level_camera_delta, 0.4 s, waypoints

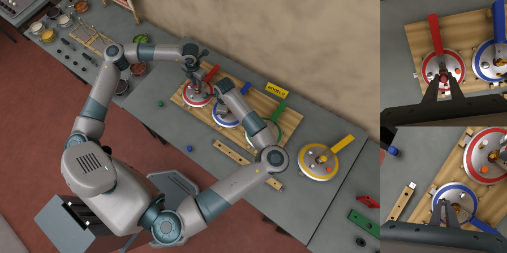R 47 1032 475, 0 100 -1, 22 1 98, 12. L -88 1016 649, 1 100 0, 76 -1 -65, 28. Base. Camera 1961, -11 92 37, 99 12 0

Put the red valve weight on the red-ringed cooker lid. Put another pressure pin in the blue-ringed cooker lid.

R500515500500500500488 L500517500500501501490 B500500500
